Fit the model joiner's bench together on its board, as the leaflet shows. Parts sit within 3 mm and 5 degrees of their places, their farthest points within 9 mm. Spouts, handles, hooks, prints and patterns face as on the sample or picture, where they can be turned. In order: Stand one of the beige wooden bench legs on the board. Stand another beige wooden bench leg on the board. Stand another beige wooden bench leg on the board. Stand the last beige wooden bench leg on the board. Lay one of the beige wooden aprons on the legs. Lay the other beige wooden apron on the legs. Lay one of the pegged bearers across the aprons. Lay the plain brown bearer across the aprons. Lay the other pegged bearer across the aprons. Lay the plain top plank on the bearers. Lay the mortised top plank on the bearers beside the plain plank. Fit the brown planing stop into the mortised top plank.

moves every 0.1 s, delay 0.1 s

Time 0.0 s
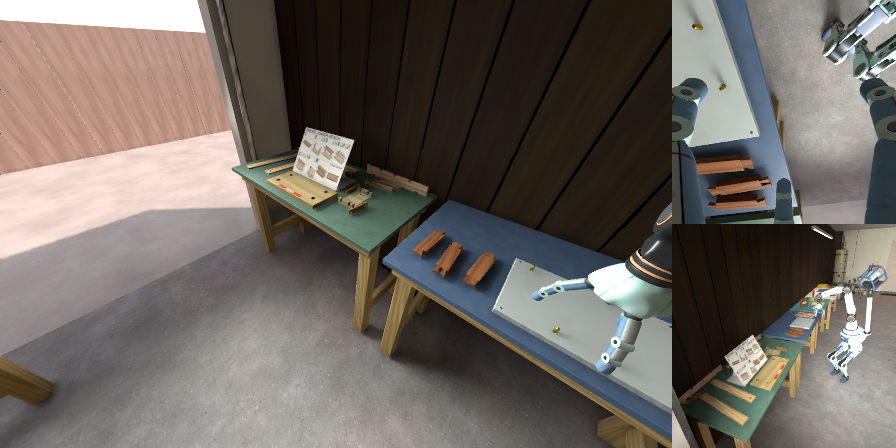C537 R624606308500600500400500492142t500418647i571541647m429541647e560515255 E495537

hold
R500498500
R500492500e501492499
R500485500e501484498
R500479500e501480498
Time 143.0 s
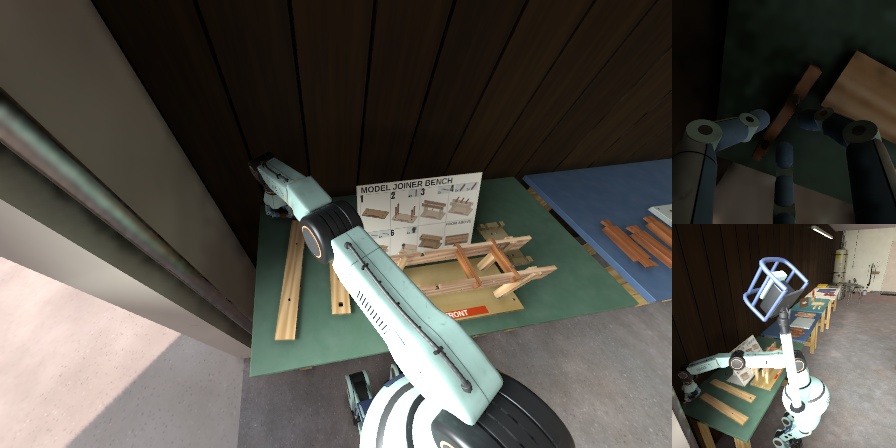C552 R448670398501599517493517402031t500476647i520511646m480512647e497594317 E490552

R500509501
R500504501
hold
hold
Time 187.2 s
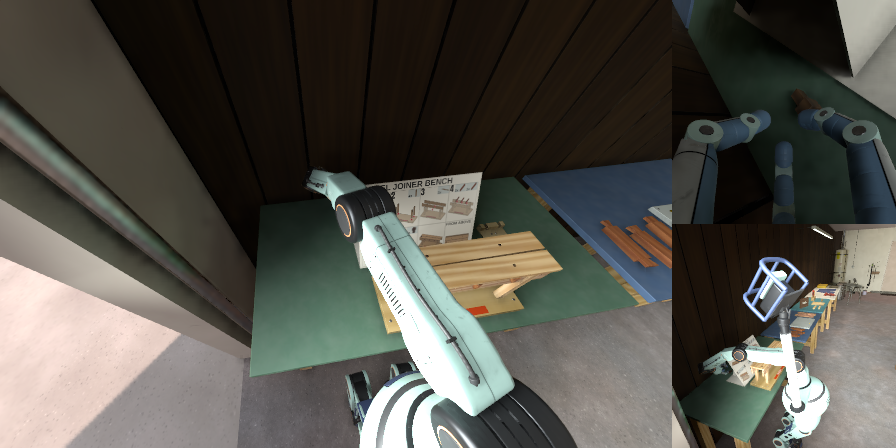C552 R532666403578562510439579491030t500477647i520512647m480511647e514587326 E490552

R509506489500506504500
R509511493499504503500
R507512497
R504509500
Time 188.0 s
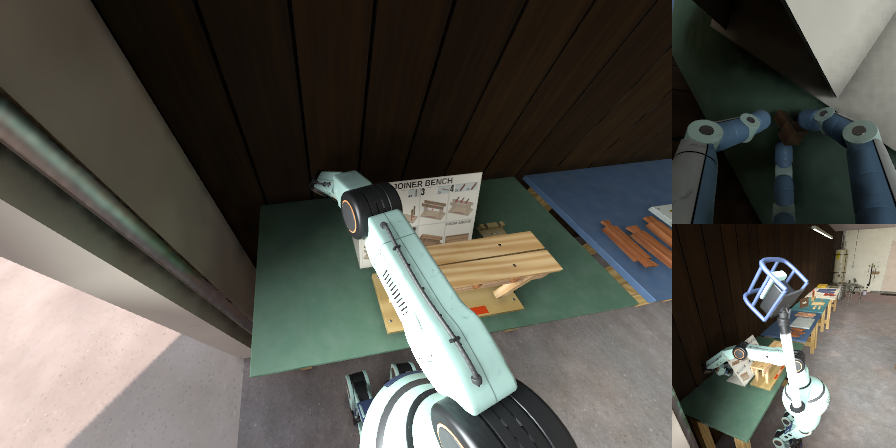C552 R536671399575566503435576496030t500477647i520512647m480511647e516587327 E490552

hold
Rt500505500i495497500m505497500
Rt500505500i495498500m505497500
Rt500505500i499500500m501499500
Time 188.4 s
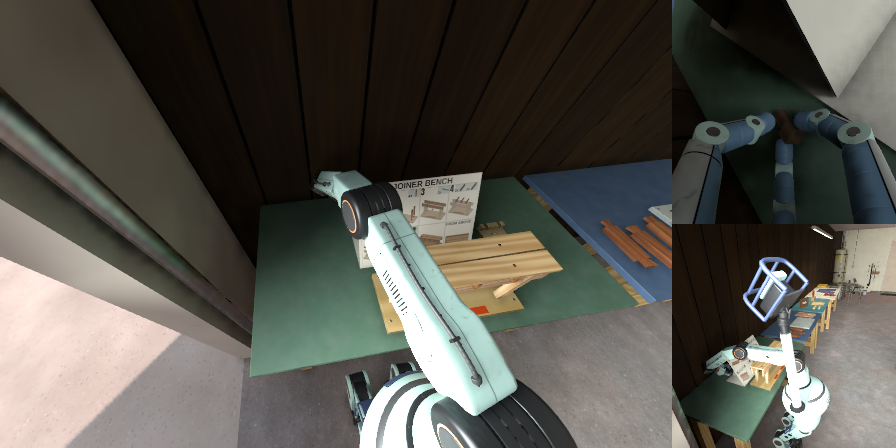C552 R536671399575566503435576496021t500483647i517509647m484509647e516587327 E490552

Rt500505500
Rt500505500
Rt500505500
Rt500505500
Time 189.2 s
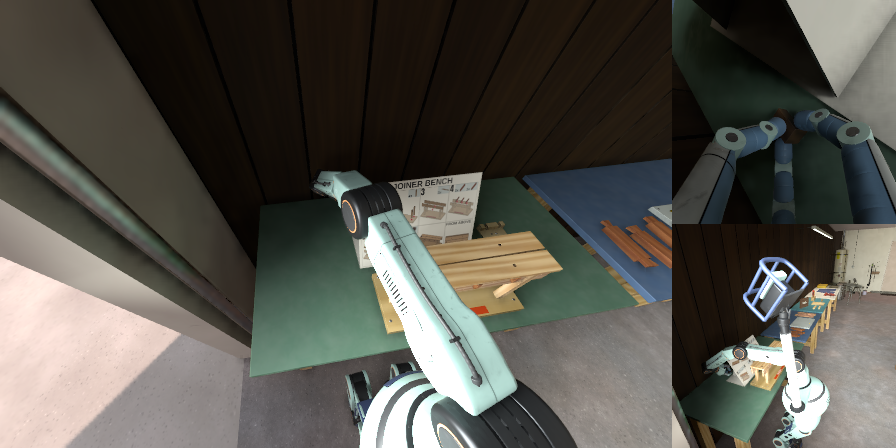C552 R536671399575566503435576496014t500494647i518510647m484509647e516587327 E490552

hold
Ri492497497
Rt500503498m508497496
hold
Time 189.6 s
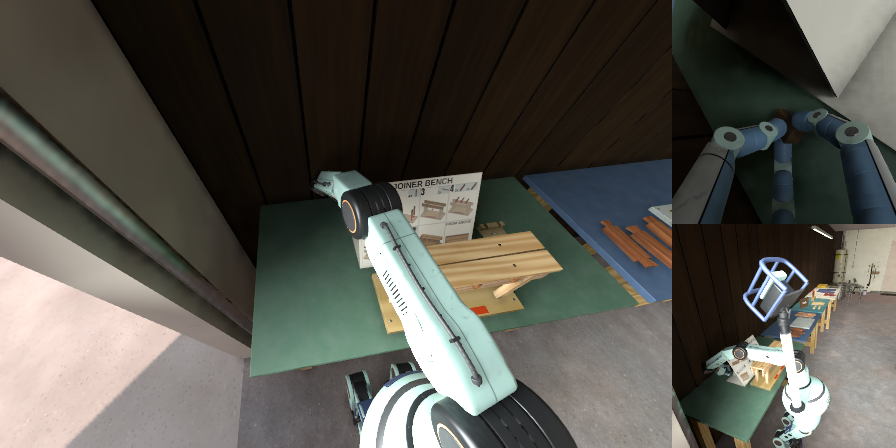C552 R536671399575566503435576496011t500494646i517508646m485507647e516587327 E490552

hold
R494493500
R488485500
R486477502500500503500t500502499
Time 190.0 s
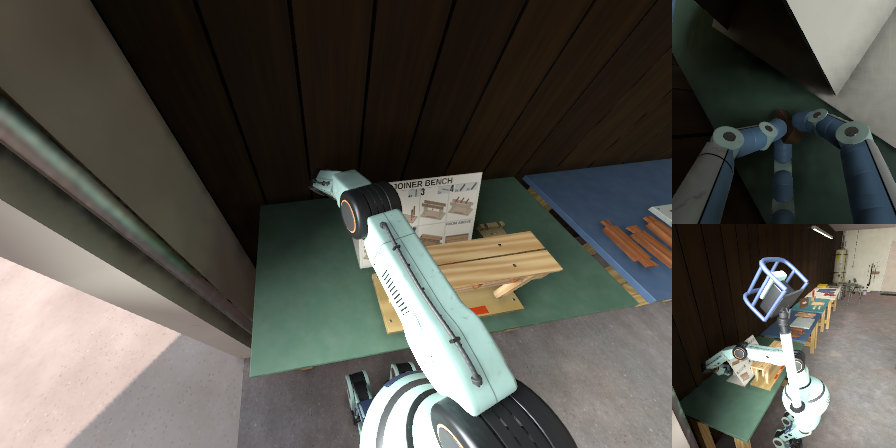C552 R533668399575566503435575496011t500494645i517508647m485507646e515585326 E490552

R488470504499500505500
R492459509498500509500
R497453514498500512500m508498497
R500448516498500513500
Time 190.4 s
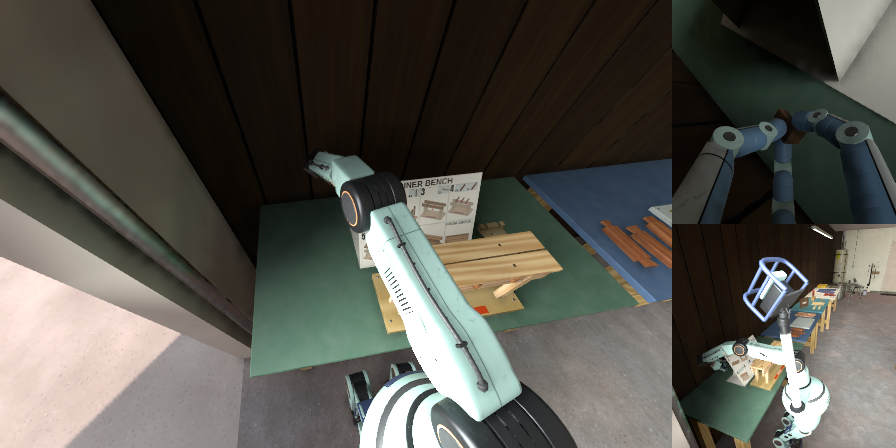C552 R529652403567575502426567494011t500494645i517508647m485507646e518576325 E490552

R500447515498500513500
R501445509498500513500
R502445499498500513500
R504446487498500514500i491498497
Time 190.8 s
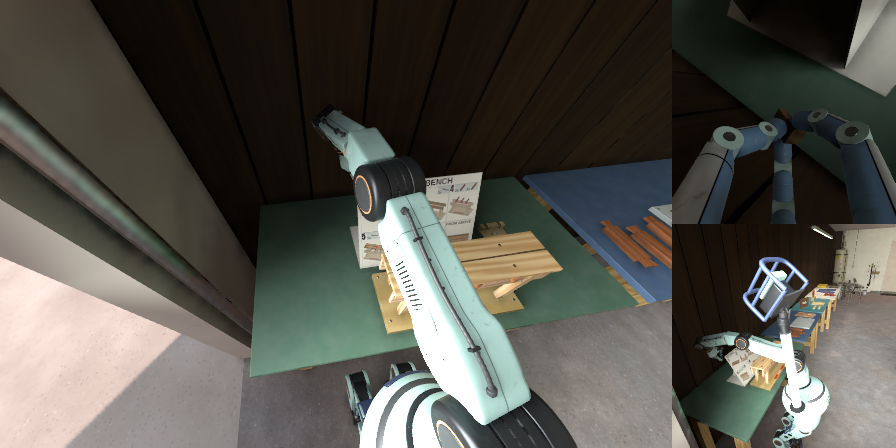C552 R529632406553585500415552493011t500494645i517508647m485507647e522570324 E490552

R504450477498499514500
R505453469498500513500
R505457464498500513500
R506460460498500513500
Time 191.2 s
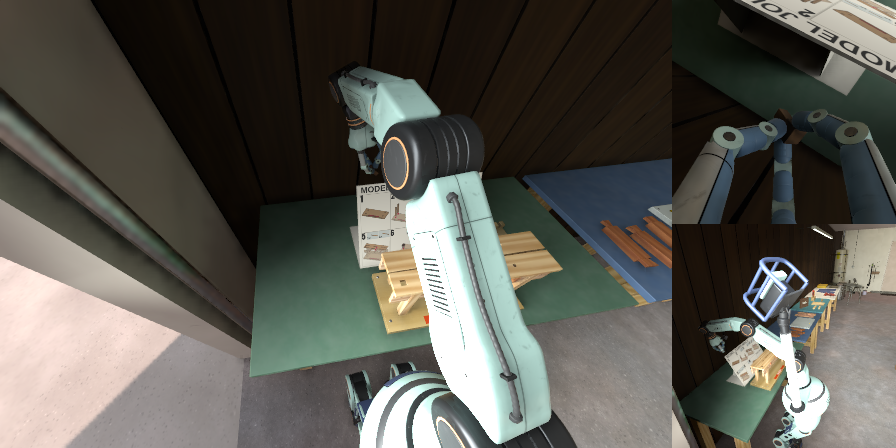C552 R530608394532595499406532491011t500494645i516508647m485507647e532540311 E490552

R506463458498500513500
R506466456498500514500
R507469455498500513500
R507469453498499513500
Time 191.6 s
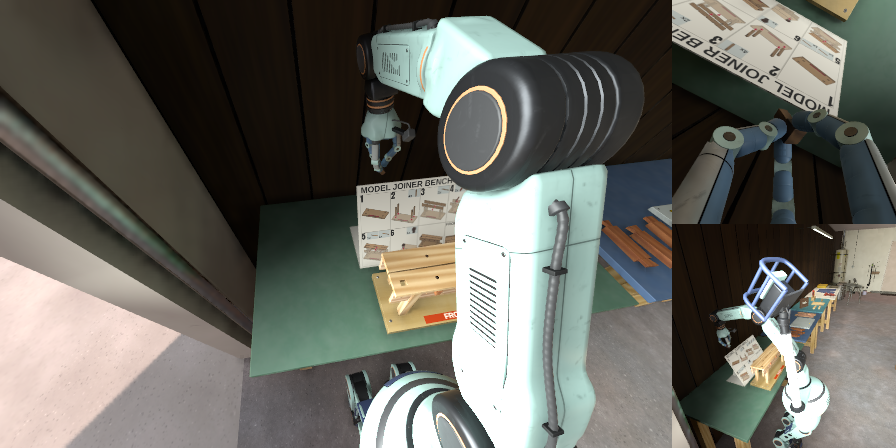C552 R532593375513599497401513490011t500494645i516508647m485507647e540522291 E490552

R507470452497499513500
R507473453497500513500i491497496
R507474452498500513500
R508475451498500513500t500501499
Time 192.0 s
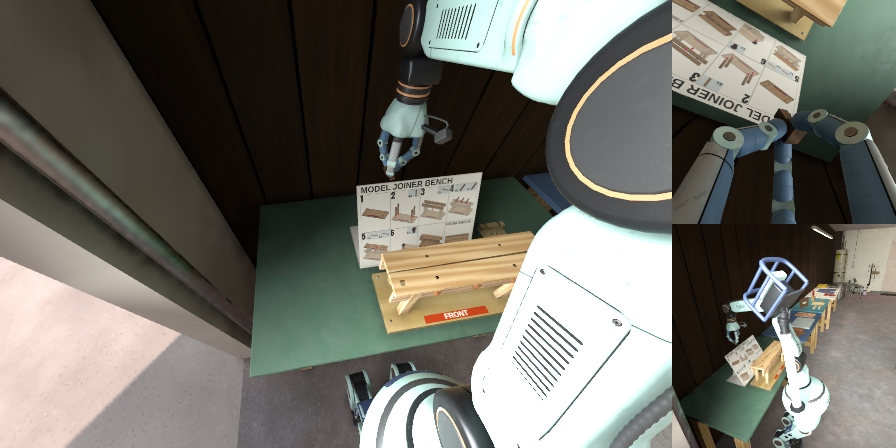C552 R534582356495600496401495489011t500494645i516508647m485507647e545513275 E490552

R508477450498499513500
R509480449498499513500
R510485448498500513500
R511492447498500513500
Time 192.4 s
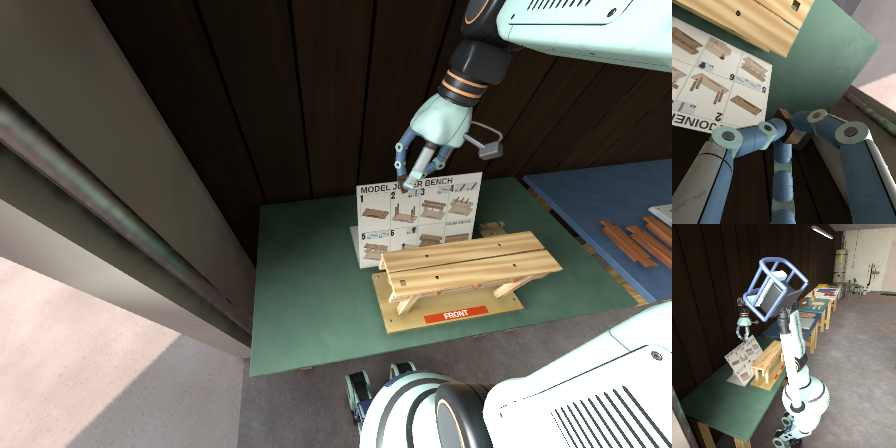C552 R537573334476597495404475489011t500493645i516508646m485507647e548507254 E490552

R512500447498499513500
R512511450498499513500
R512521455498499512500m509497496
R508534470498499508500
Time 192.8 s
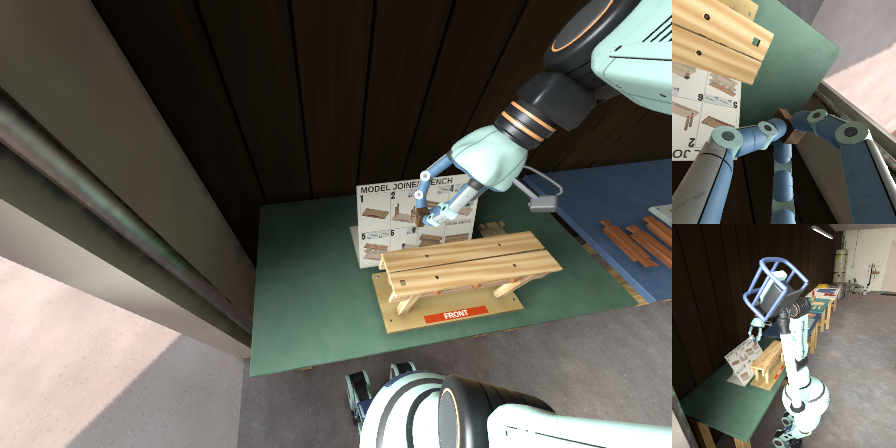C552 R541575312457590494411456488011t500493645i516508646m485507647e543506235 E490552

R504545486
R502552495499500501500m509498496
R501551499499500500500
R501546500
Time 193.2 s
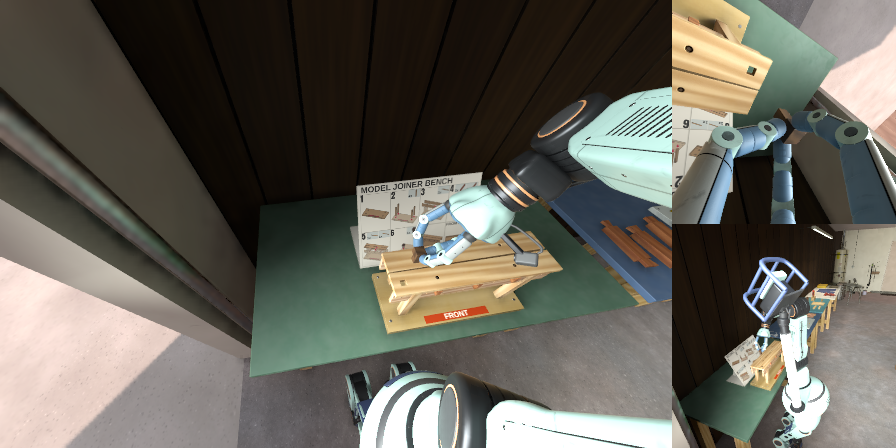C552 R542597306451587492414451489011t500493645i516508646m485507646e542506237 E490552

R501540500
R501534500
R500528499
R500521500
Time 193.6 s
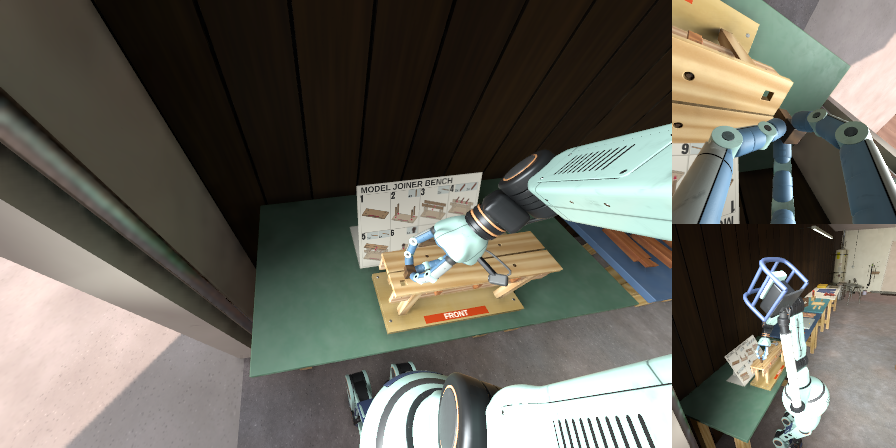C552 R543611306452587491414451489011t500493645i516508646m485507646e545506244 E490552

R500516500
R500509500
hold
hold
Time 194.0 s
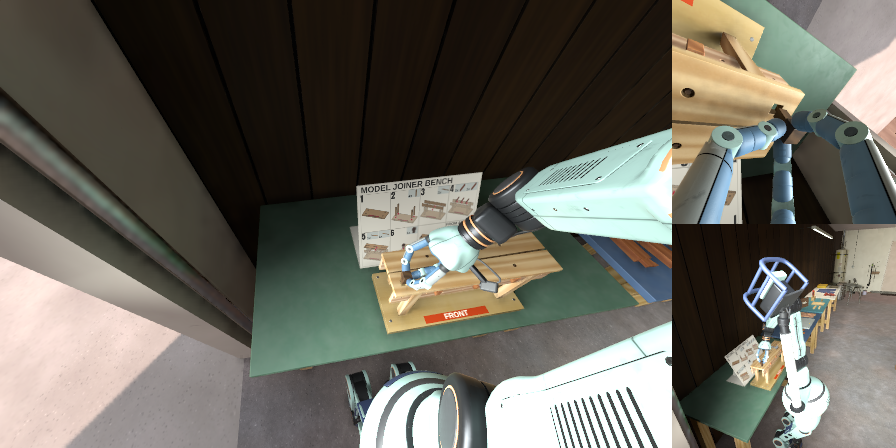C552 R543617305452587492413451489011t500493645i516508646m485507646e547506249 E490552

R501500500501497499500
R501501501502495499500
R501503501502496500500
R500503500i491497496
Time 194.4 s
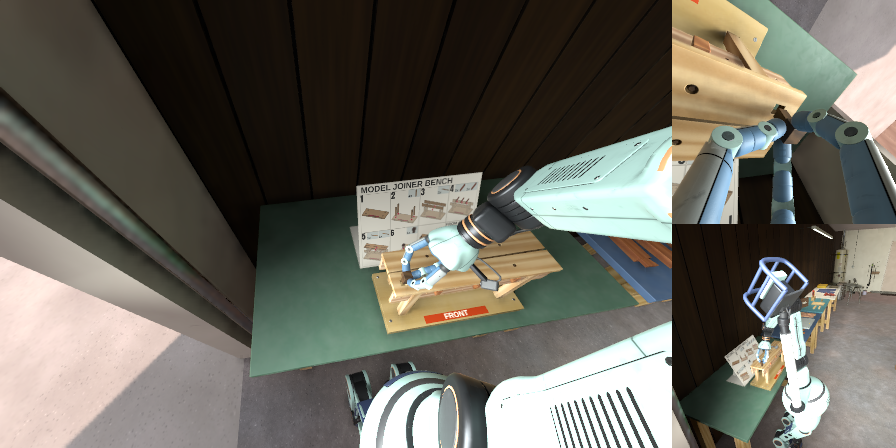C552 R543618306453588491414452483011t500493645i516508646m485507646e547506249 E490552

R500503500
R500503500
R500503500
R500503500
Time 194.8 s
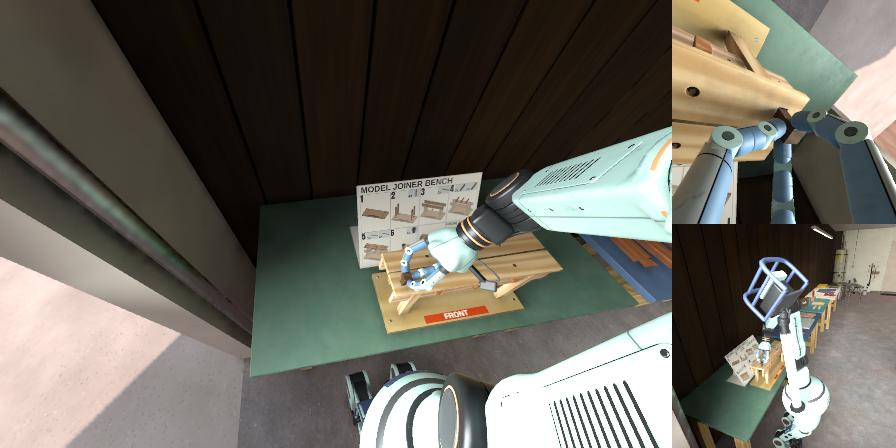C552 R543619306453588491414452483011t500493645i516507646m485507646e547506250 E490552

R500503500
R500503500
R500504500
R500503500
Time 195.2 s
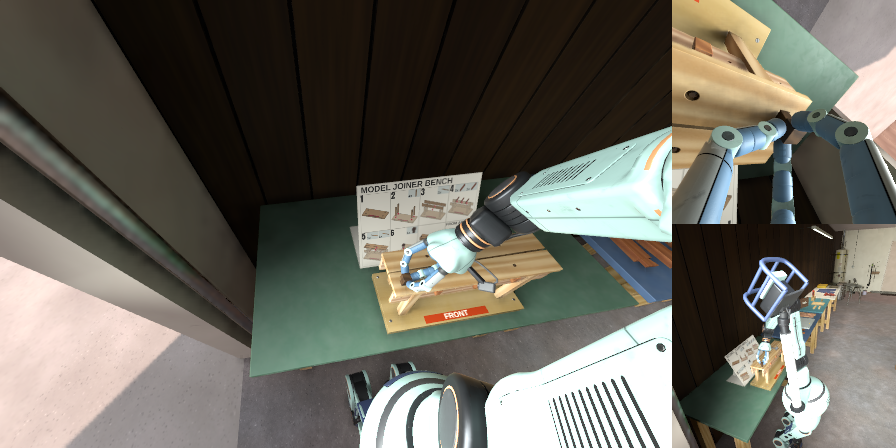C552 R543620306453588491414452483011t500493645i516507646m485507646e547506251 E490552

R500502500
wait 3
Rt500508496i483492491m517493491
Rt500510495m517492490
Rt500503499i494497498m506497498
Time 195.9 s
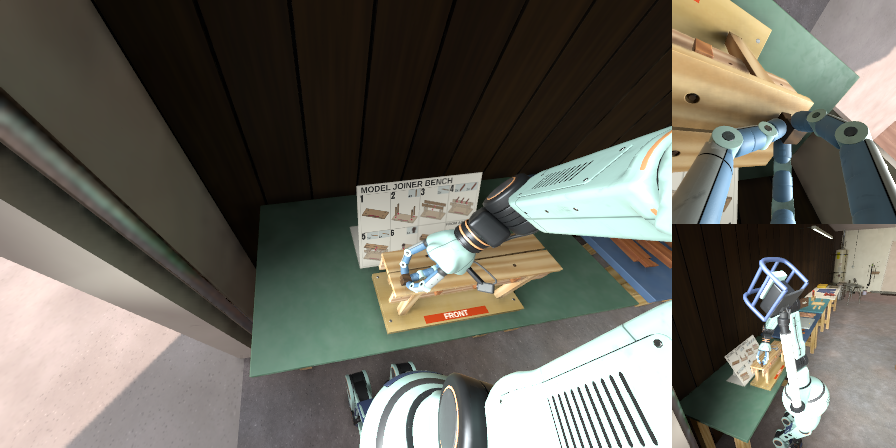C552 R543621306453588491414452483010t500494645i516507646m485506646e548506252 E490552

Rt500498500i501501500m499501500
Rt500495500i503502500m497502500
Rt500494500i505503500m495503500
Rt500485501i507506500m493506500
Rt500488501i505505500m495505500
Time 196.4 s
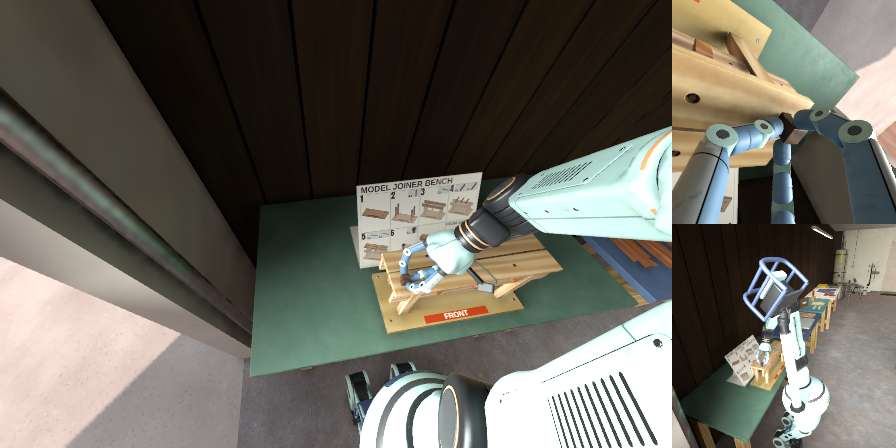C552 R543621306453588491414452483022t500487645i520510646m481509646e548506252 E490552

Rt500491501i500502500m500502500
R501499500i497499500
R500495499501500499500
R500491499501500497500
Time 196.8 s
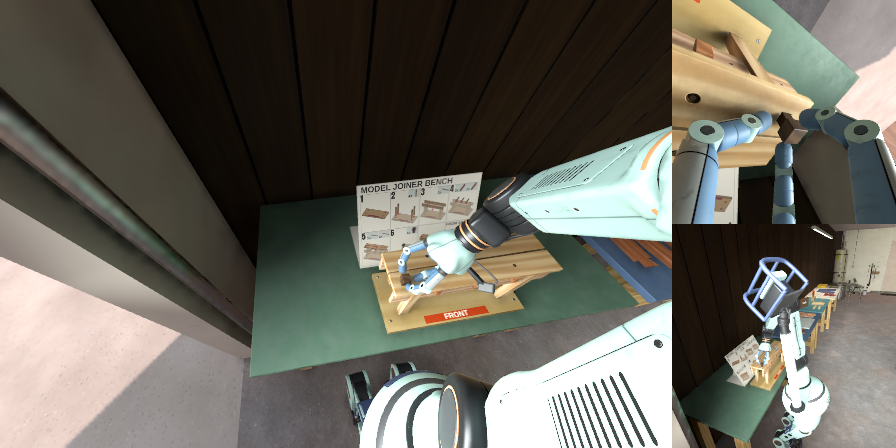C552 R543620306453588491414452483030t500478646i521512646m480511646e548506252 E490552

R499490500501500493500t500499500
R499490500502500488500t500504500i495498500m505498500
R498489500503500484500i491495500m509495500
R498490499503500483500i496498500m504498500
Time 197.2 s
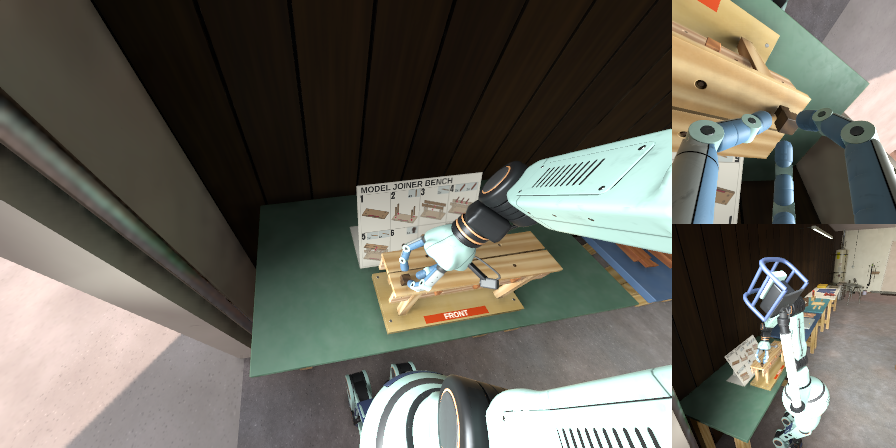C552 R543616305466594494408465482025t500480646i518510647m482510647e546506243 E490552

R495493498503500482500t500504500i496497500m505497500
R493498498504500482500t500504500i497498500
R492501498503500485500t500504500
R493503498502500488500t500503499i496498498m504497498
